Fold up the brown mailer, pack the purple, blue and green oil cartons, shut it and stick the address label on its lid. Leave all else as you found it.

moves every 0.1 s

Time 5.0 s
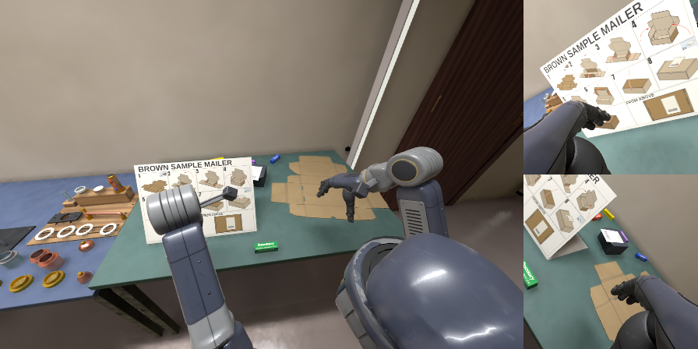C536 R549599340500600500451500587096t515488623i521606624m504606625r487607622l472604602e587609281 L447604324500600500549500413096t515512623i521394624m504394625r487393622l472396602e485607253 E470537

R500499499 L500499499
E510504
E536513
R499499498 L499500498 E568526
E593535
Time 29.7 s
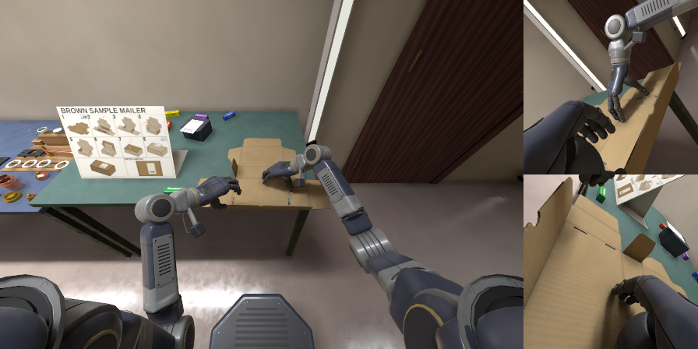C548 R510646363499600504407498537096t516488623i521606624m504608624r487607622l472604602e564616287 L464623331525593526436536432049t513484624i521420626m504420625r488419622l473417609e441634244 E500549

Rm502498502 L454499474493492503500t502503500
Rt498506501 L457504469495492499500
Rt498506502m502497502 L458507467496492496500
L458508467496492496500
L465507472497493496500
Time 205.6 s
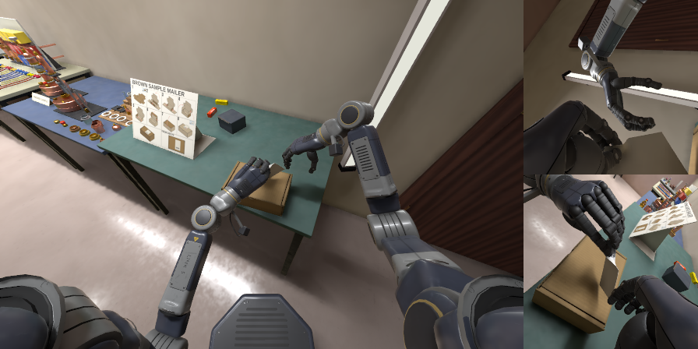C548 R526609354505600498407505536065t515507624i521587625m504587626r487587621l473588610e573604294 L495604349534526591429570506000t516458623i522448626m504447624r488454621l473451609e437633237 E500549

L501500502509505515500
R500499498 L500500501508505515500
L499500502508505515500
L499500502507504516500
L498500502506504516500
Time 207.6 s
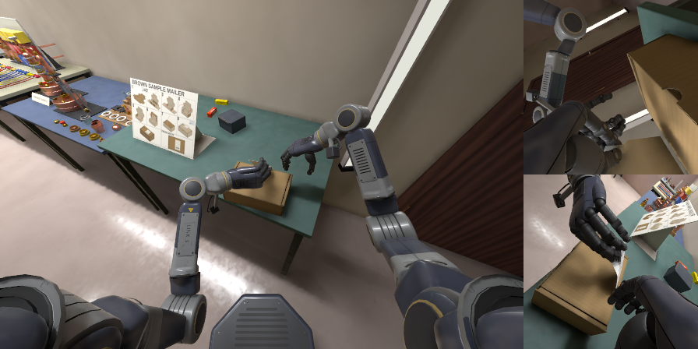C548 R524612354505600498407505536065t515507624i521587625m504587626r487587621l473588610e572605293 L492610353541523588409506541000t516458624i522448626m504447624r488454620l473451609e445632253 E500549

R496506498 L496512487
R496506499 L495514486
R497506499 L495516487
R497506499 L496517489
R497506499 L497517490
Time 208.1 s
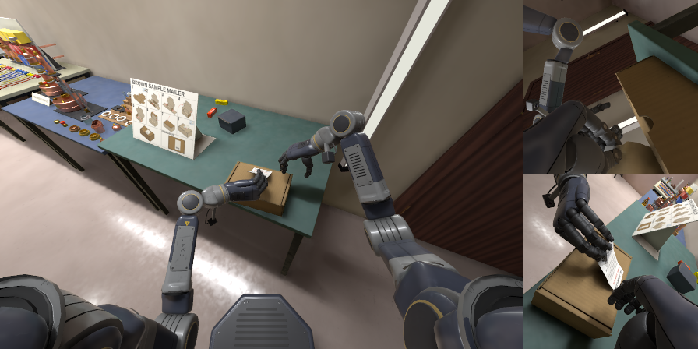C548 R523615354505600498407505536065t515507624i521587625m504587626r487587621l473588610e571607292 L490618347541523589409506540000t516458624i522448626m504447624r488454620l473451609e441633244 E500549

R496505499 L498516492
R497505499 L498513494
R498503499 L499507497
R499501499
L500500499t502487495i499510496r500499501
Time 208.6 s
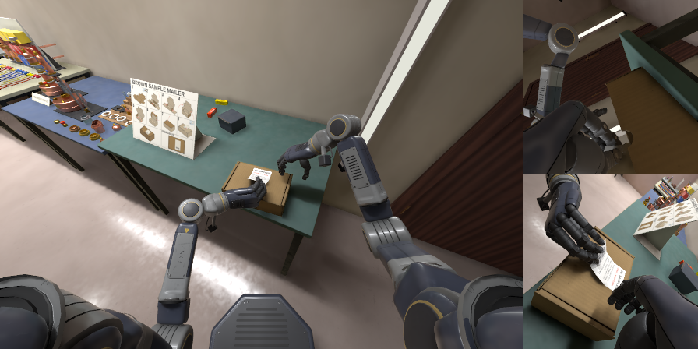C548 R522618354505600498407505536065t515507624i521587625m504587626r487587621l473588610e571608291 L489623345541523589409506540000t516458624i522448626m504447624r488454620l473451609e440633240 E500549

hold
R498499500
R485502503
R472505506
R465507507
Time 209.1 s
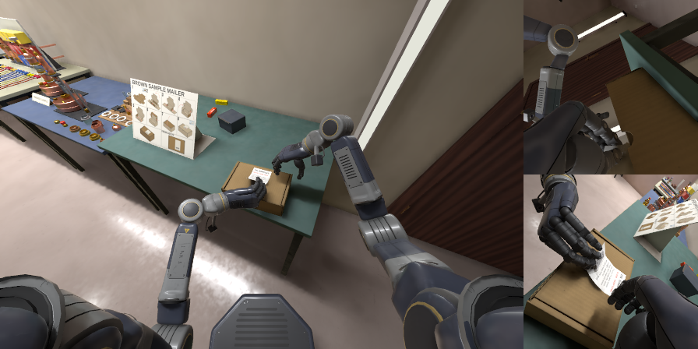C548 R515619355505600498407505536065t515507624i521587625m504587626r487587621l473588610e568608293 L489623345541523588409506540000t516458624i522448626m504447625r488453621l473451609e440633240 E500549

R465507508
R469512507
R475516506
R485516503
R495512500
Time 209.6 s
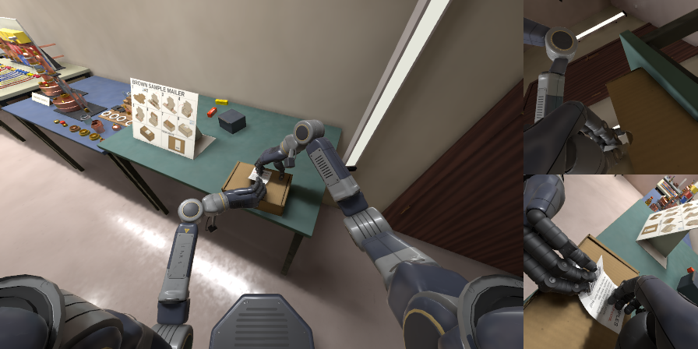C548 R501626359505600498407505536064t515507624i521586625m505586625r487587621l473588610e561607296 L489623345541523588409506540000t516458624i522448626m504447625r488453621l473451609e440633240 E500549

R500508498
Lt500486495r500501499
Ri501501501m499502501
hold
Rm499503501 Lt500490496i498508497m500503499
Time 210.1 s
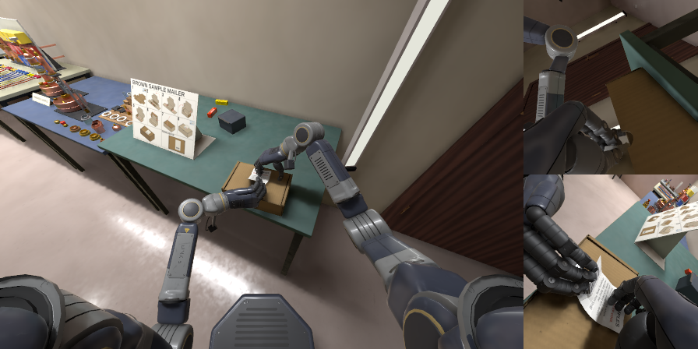C548 R501626360503600500407503536064t515507624i521585625m504585625r487587621l473588610e561608296 L489624345541523589409506540000t516458624i522448626m504447625r488454620l473451609e440634240 E500549

Ri501502500 Lt500497499i499503499m500501500
Lt500501500i500499500m500499500r500499500l500499500
Ri501503500m499503500 Lt500502500i501498500m500498500r500497500l500498500
Lt500503500i501496500m500496500r500496500l500496500
Rm500504501 Lt500504500i500495500m500495500r500495500l500495500
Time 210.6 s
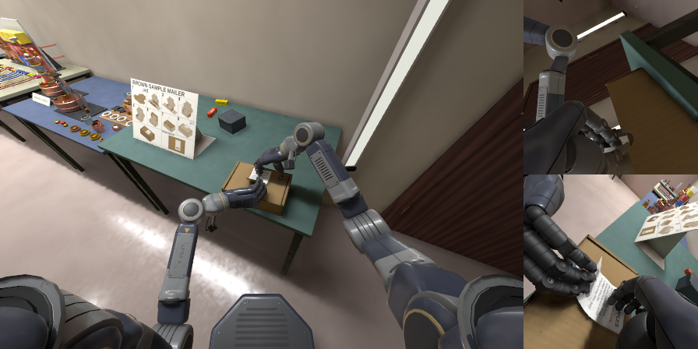C548 R501626360503600500407503537064t515507624i521586625m504586625r487587621l473588610e561608296 L489623345541523588409506540000t516461624i522446626m504445625r488451620l473449609e440634240 E500549

R501506498 Lt499513500i500485500m500489500r500483501l499485500
Lt499514500i499490499m500492500r500485501
Lt499514499m500494500r500488501
Ri501503500 Lt499509499l501495500
Lt499505500
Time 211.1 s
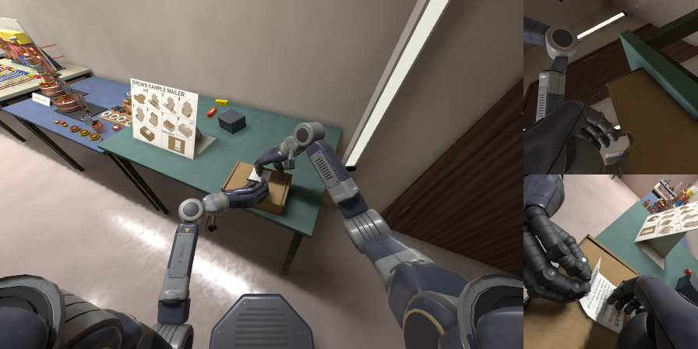C548 R501626360503600500407503537065t515507624i521586625m504587625r487587621l473588610e561608295 L489623345541522588409506540027t515477623i521434625m504435625r488434621l472434609e440634240 E500549

L499500499t500497501
Lt500494501
Rm500503502 L499499498
Ri500502500 L499499497
L499500497
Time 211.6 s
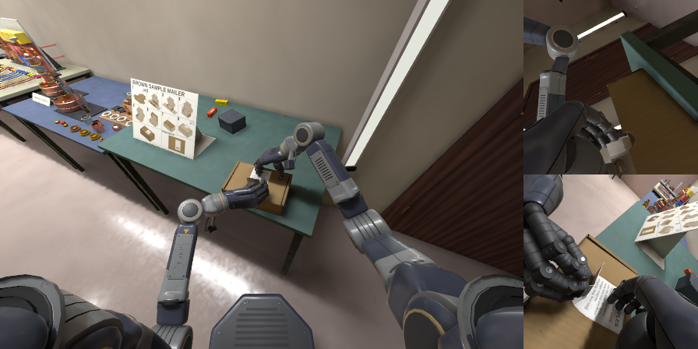C548 R501626360503600500407503537066t515507624i522588625m504586625r487587621l473588610e561608295 L489623344541523588409506540023t515473624i521434625m504434625r488434621l473432609e440633240 E500549

L499500497
Ri499500500m500504502
hold
Ri499499500
Ri500498500
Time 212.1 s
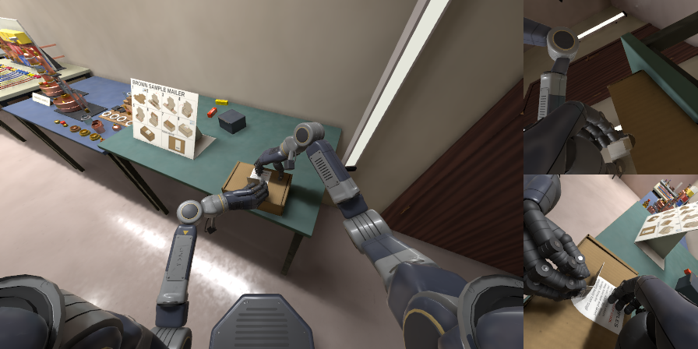C548 R501626360503600500407503537066t515507624i521588625m504586625r487587621l473588610e561608296 L489623344541523588409506540023t515472624i521434625m504434625r488434621l473432609e439633239 E500549

Rm500505502
hold
hold
L500500500
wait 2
L498500496
L497500492
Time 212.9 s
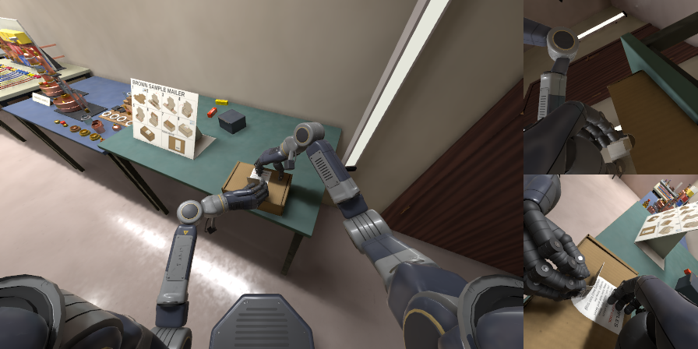C548 R501626360503600500407503537065t515507624i521587625m504586625r487587621l473588610e561608295 L489623343541523588409506540023t515472624i521434625m504434625r488434621l473432609e439633238 E500549

Rm501506502 L495500487
L493500484
L490499481
L488498480
Rm500506502 L492498487
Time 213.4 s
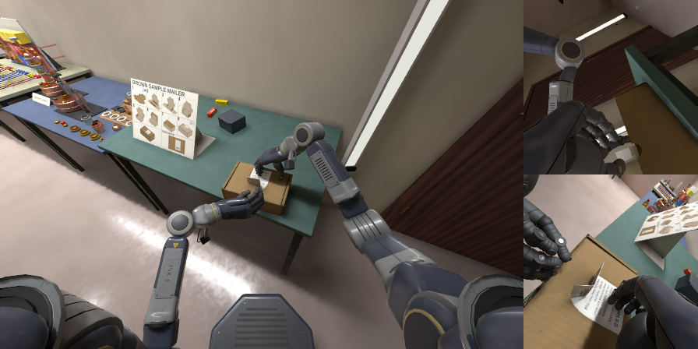C548 R501626360503600500407503537065t515507624i521587625m504586625r487587621l473588610e561608296 L484623335541523589409506540023t515472624i521434625m504434625r488434621l473432609e436632229 E500549

hold
hold
hold
R501497495 L492496497496497495500t500505500i500495500m500495500r500495500l500495500
R501488491e504494504 L485490493492493490500t500513500i500487500m500487500r500488500l500487500
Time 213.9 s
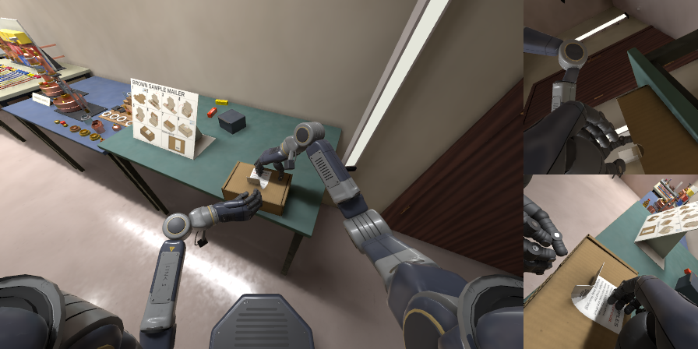C548 R501625359504600500407504537066t515507624i521587625m504589626r487587621l473588610e561608295 L483622333540524589408510539025t515473624i521433625m504433625r488433621l473431609e436632227 E500549

R500485485 L482488492490490489500t500520500i500480500m500480500r500482500l500482501
R500486480m500497499 L482488492490490489500r500484500
R499492481m500495498 L482489494490491488500
R497497486 L482491496490491488500l500497499
R496500489 L483492498490491488500
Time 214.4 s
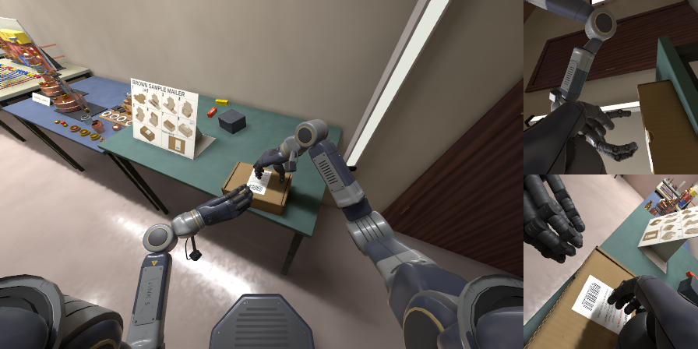C548 R500620351505600499407505536066t515507624i521587625m504588625r487587621l473588610e562609294 L472617330530533589408535518064t515493624i521413625m504413625r488413622l473413610e436630219 E500549

R496501489m500499500 L482493499490490488500
R497502488 L482493499490490489500
R497503489 L482493499490491489500
R497505490 L483493500490491488500
R497507491 L483493500489491488500
